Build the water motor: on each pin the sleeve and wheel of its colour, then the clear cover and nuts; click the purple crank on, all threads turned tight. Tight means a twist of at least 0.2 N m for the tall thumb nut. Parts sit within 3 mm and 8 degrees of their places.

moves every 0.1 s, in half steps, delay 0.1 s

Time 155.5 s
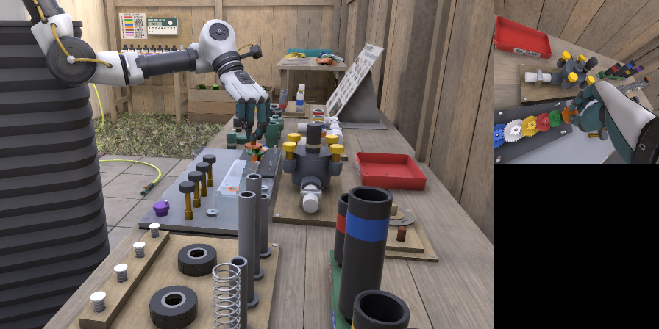C519 R506556460502600498565498424004t515535625i524554625m506556626r490541561l479540555e410519465

R499504498
R500506500
R498506501
R499506503
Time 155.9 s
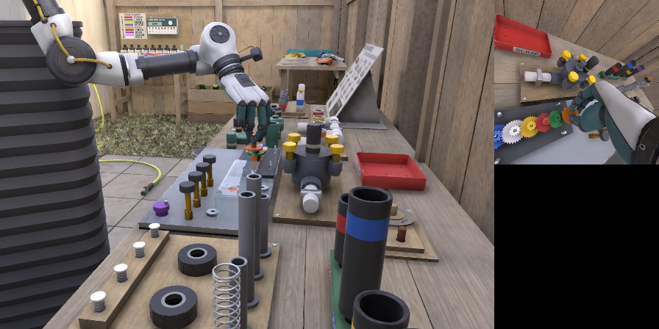C519 R506558460502600498565498424004t515535625i524554625m506556626r490541561l479540555e410519465

R498510501
R498512501
R498510501
hold
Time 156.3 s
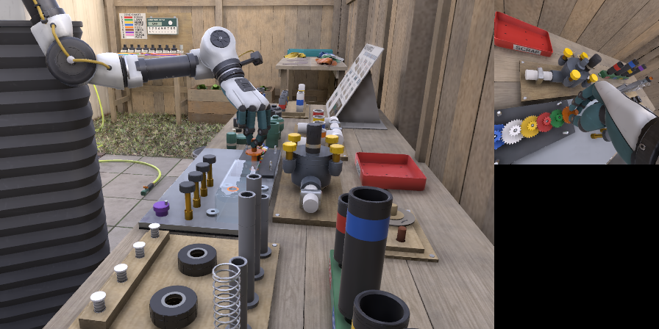C519 R506560460502600498565498424004t515535625i524554625m506556626r490541561l479540555e409519465

hold
hold
Rt499503499m500498499
Rt500501500i500499500m500499500
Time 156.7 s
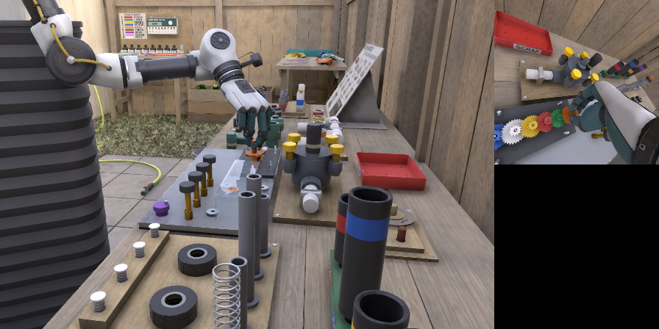C519 R506561460502600498565497424004t515535625i524554625m506556626r490541561l479540555e409519465

Rt500499500i500501500m500501500
Rt500497500i500504500m500503500
Rt500495500i500506500m500505500
Rt500485499i500517500m500517499r500500502l500500502
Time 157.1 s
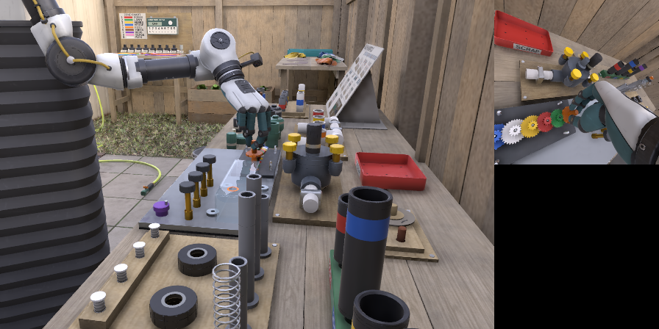C519 R506561460502600498565498424009t515533625i524557625m506558626r490541561l479540555e409519465

Rt500475499i500527500m500526499l500499503
Rt500477500i500526500m500525500r500500502l500498503
Rr500500502l500499503
Rr500500502
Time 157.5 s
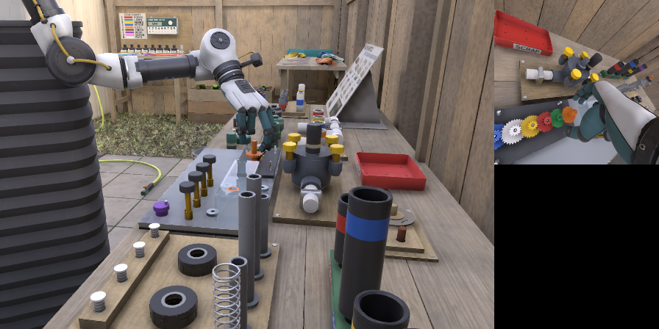C519 R506561460502600498565497424062t515508625i524585626m506585626r490541563l479539558e409519465

hold
Rr500499501
Rr500499501
hold
R498492501500498500500
R498480501
R496468495500496500500
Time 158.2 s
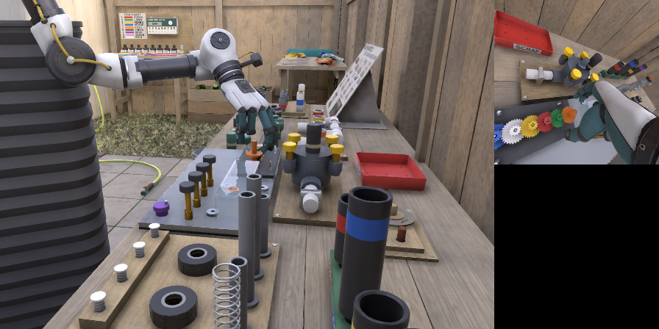C519 R506561460502600498565498424068t515505625i524588625m506588626r490540566l479539560e409519465

R493466475500488500500
R488474449501474502500
R482482419501460502500
R478486395501448502500
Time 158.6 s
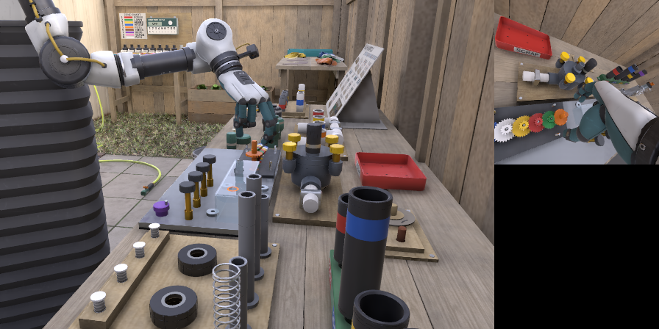C519 R505556455501600499571498430068t515505625i524588625m506588626r490540566l479539560e408519458

R474492384500440500500
R475498388503440501500
R478506404503448501500
R485510422501458502500
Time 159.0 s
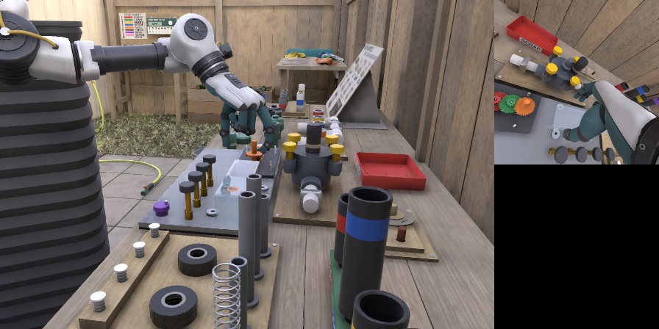C519 R500555434501600499592499461068t515505625i524588625m506589626r490540566l479539560e399508423

R490516448500470500500
R494518466500482500500
R498514484500492500500
hold
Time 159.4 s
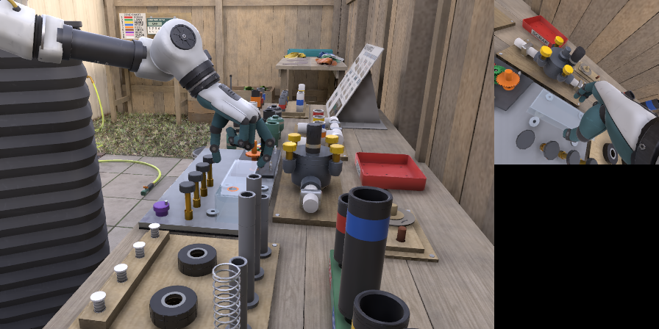C519 R498558422500600500599500483068t515505625i524588625m506589626r490540566l479539560e396494408

hold
R499496503500500500500
hold
hold
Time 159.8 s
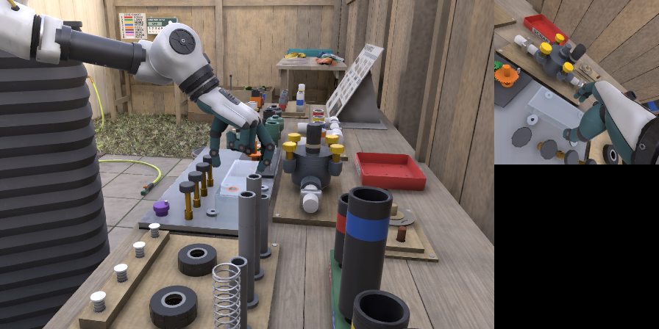C519 R498559421500600500599500484068t515505625i524588625m506589626r490540566l479539560e396494408

hold
hold
hold
R501498502
R501498504
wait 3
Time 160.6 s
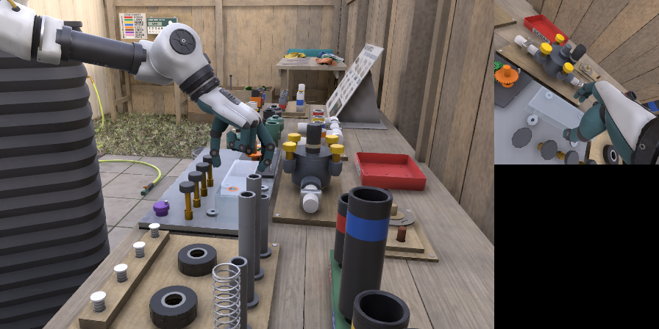C519 R498559421500600500599500484068t515505625i524588625m506589626r490540566l479539560e396494408

R501508502
R501518502
R499526504
R499528503
R499526503
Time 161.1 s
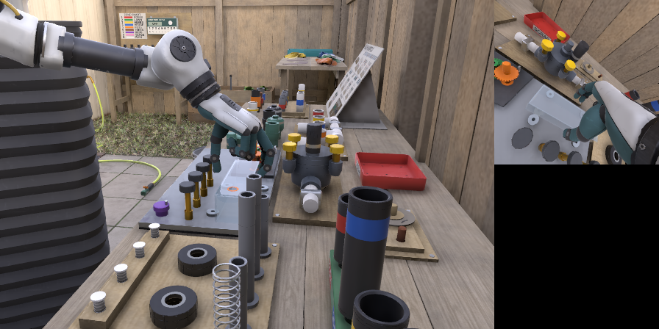C519 R498562421500600500599500484068t515505625i524588625m506589626r490540566l479539560e396497411

R501522502
R501512502
R501506502
hold
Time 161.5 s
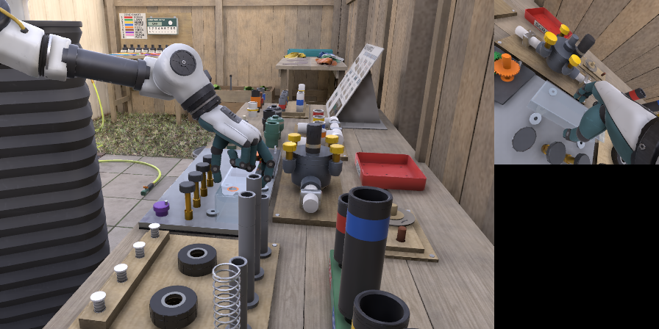C519 R499567421500600500599500484068t515505625i524588625m506589626r490540566l479539560e396501414

hold
hold
Rt500504500i500495500m500495500
hold
Ri500495500m500495500
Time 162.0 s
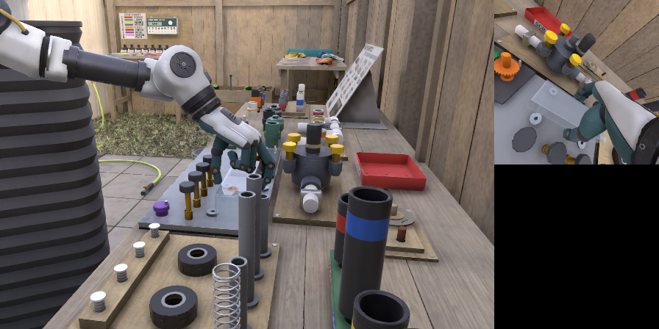C519 R499568421500600500599500484066t515506625i524587625m506587626r490540566l479539560e396501415

Rt500503500i500495500m500495500
Rt500503500i500495500m500495500
Rt500504500i500495500m500494500
Rt500504500i500495500m500494500
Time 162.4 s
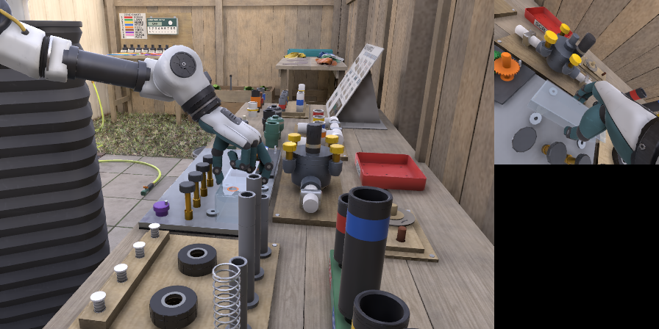C519 R499568421500600500599500484055t515510625i524580625m506580626r490540566l479539560e396501415

Rt500504500i500495500m500498500
Rt500500499i500499500
Rt501507499i499498499m500496498r500500499l500500499
Rt501514499i499494499m500493498r500500497l501500497
Rt501518498i499492499m500491498
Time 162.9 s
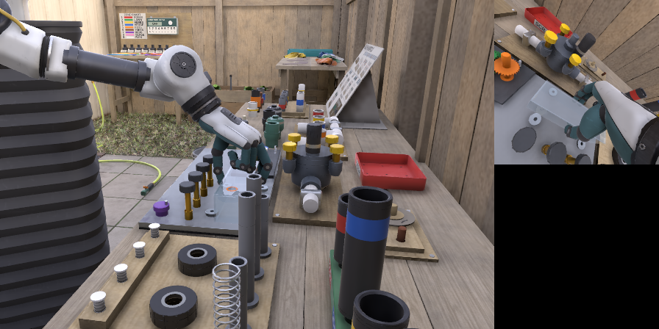C519 R499568421500600500599500484049t515512624i524577625m506577626r490540566l479539559e396501415

Rr500500497l501501497
Rt501518498i499490499m500490498r500500497
Rr500500497l500500498
Rr500500497l500500498
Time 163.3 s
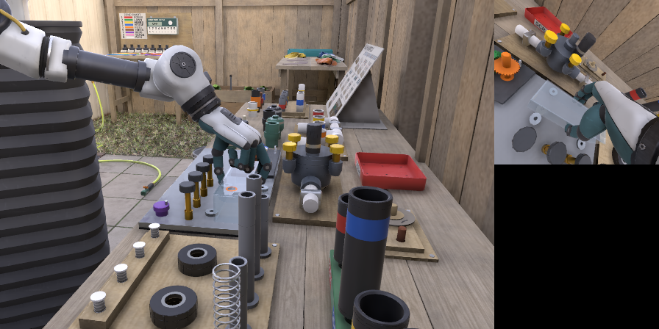C519 R499568421500600500599500484047t515514624i523576625m506576625r490540561l479540556e396501415

hold
R499492503t500519497r500501497l500501498
R499472503
R500448506
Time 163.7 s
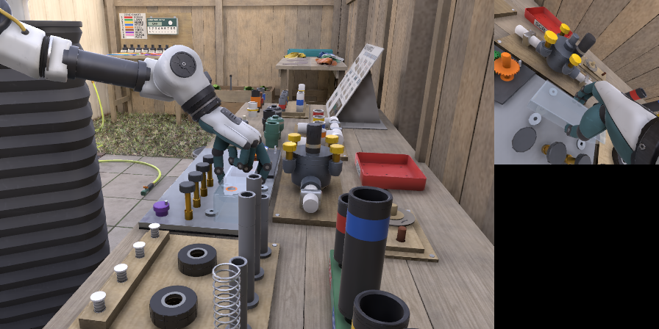C519 R499567421500600500599500484047t515514625i523576626m506575626r491540558l479540553e396501415

R502426525r499501499l500501498
R509414550500498500500
R514414580
R520424603r500502499
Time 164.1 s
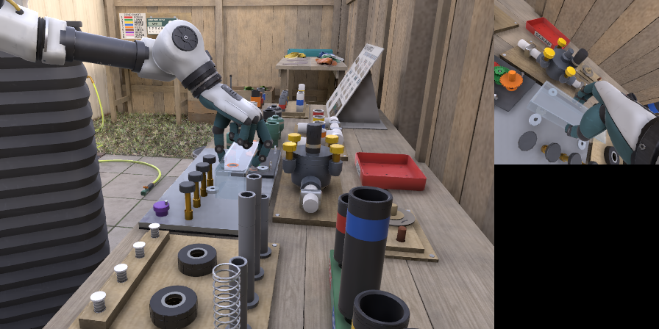C519 R499556425500600500599500484047t514514625i523575626m506576626r490541557l478541551e397495409

R521446620
R522464628
R522482632
R523494630
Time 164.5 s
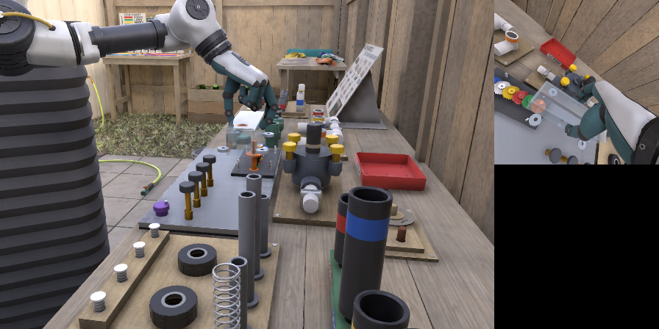C519 R503545446500600500599500485047t514514625i523575626m506576626r490543556l478542551e403508425

R520504616
R517508600
R509512573
R505518551
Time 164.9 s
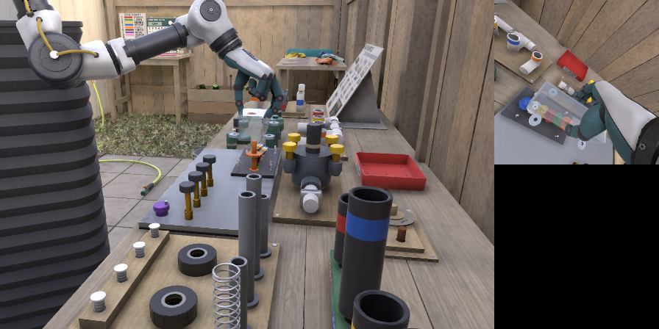C519 R508545469500600500599500485047t514514625i523575626m506576626r490543556l478542551e408518455

R503536527
R500552511
R498558501
R496550501
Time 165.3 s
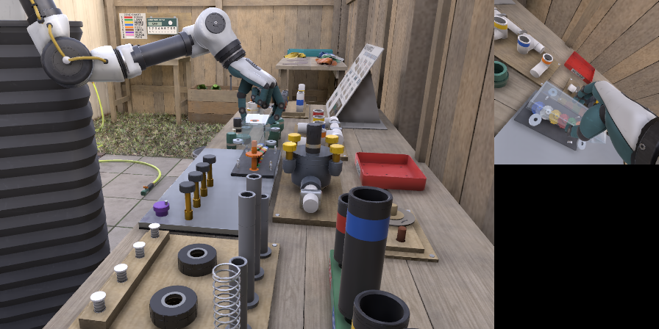C519 R509552476500600500599500485047t514514625i523575626m506576626r490543556l478542551e408519463

R498530501
hold
hold
Rt502519497i500491498
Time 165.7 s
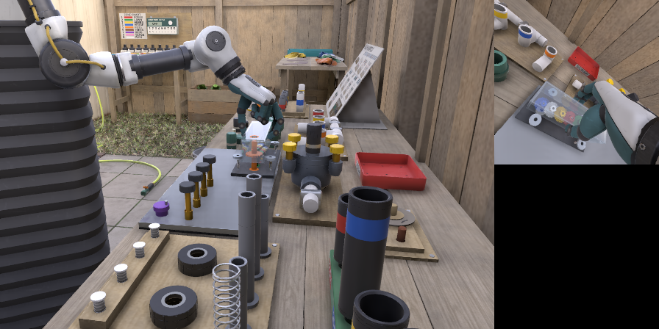C519 R509560476500600500599500485047t514514625i523575626m506576626r490543556l478542551e406520464

hold
hold
hold
hold
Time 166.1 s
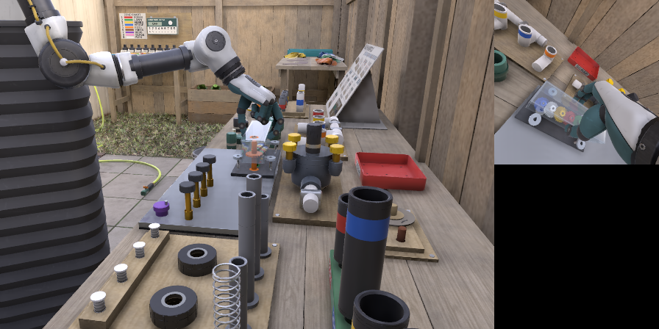C519 R509560476500600500599500485047t515514625i524575625m506576626r490543556l478542551e406520464

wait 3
R498498501
R498500501500502500500
R500502500
R498502501
R498504501
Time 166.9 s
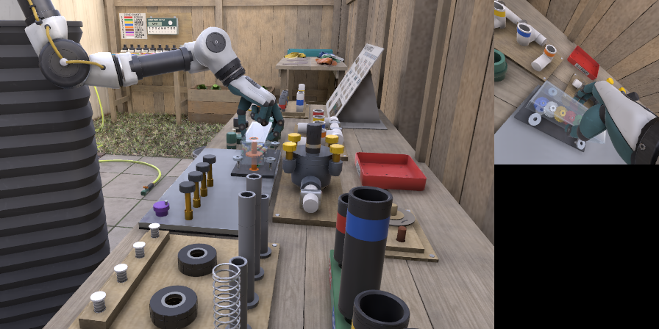C519 R509560476500600500599500484047t515514625i524575625m506576626r490543556l478542551e406520464

R498506501
R499508503
R498512501
R498512501
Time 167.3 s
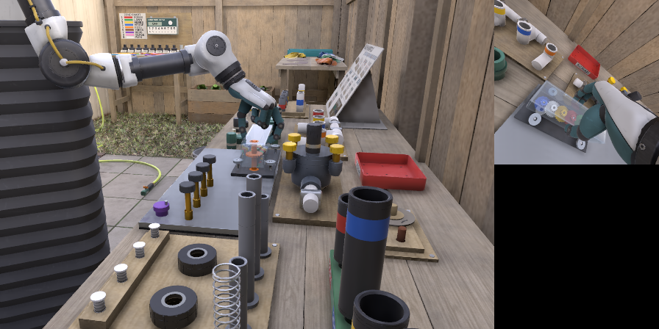C519 R509562476500600500599500484047t515514625i524575625m506576626r490543556l478542551e406520464

R498512501
R496510501
R497506503
hold
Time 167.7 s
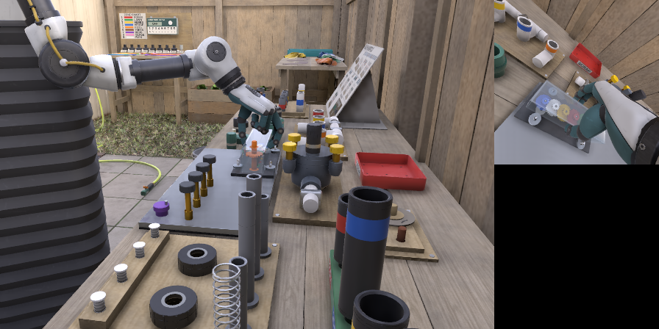C519 R509565476500600500599500484047t515514625i524575625m506576626r490543556l478542551e406520464

R498498501
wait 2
Rt501509499i499496500m500495499
Rt499500500i500499500m500499500
Rt500498500i500502500m500502500
Rt500496500i500504500m500504500
Rt500493500i500509500m500510500r500499502l500499501
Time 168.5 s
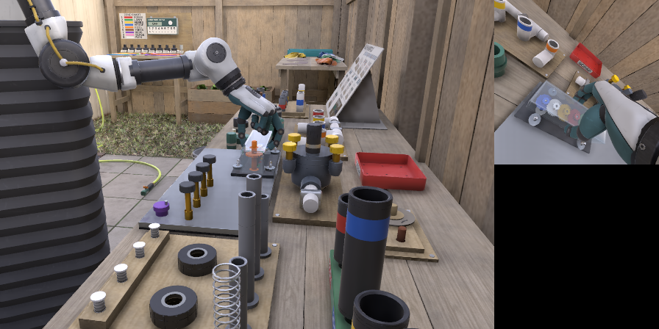C519 R509566476500600500599500484051t515511625i524577625m506577626r490543556l478542551e406520464

Rt500495500r500497503l501498505
Rt500499500m500505500r500499505l500499504
Rr500499503l501498504
Rr500500502l500499504
